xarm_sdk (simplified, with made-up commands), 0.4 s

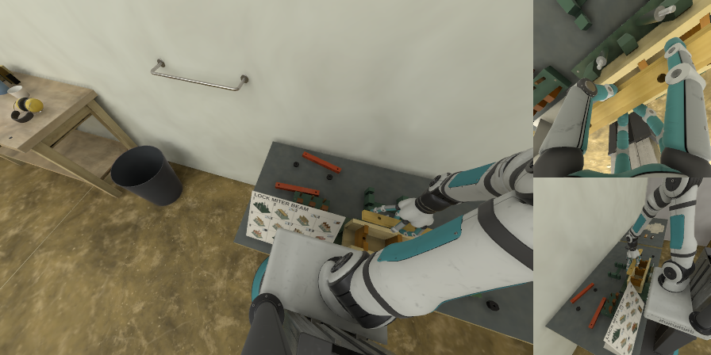R 338 -223 258, -10 -4 -99, -99 2 10, 34, tips 0 -25 146, 91 -30 145, 14 21 146, -14 21 145, -89 -29 145. Base. Camera 5 205 950, 48 14 -86, 29 -96 0
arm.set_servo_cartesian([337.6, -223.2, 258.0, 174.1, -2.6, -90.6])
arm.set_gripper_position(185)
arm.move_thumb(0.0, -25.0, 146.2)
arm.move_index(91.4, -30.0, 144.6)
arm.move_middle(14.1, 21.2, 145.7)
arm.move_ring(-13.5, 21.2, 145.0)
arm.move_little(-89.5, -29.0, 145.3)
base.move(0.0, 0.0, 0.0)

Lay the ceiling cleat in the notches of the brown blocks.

arm.set_servo_cartesian([283.7, -219.0, 214.2, 172.9, -3.0, -90.5])
arm.set_gripper_position(105)
arm.move_thumb(0.0, 4.6, 126.8)
arm.move_index(91.0, -30.0, 144.8)
arm.move_middle(6.0, -3.6, 130.9)
arm.move_ring(-9.1, -2.8, 133.0)
arm.move_little(-90.0, -29.0, 144.9)
base.move(0.0, -0.1, 0.0)
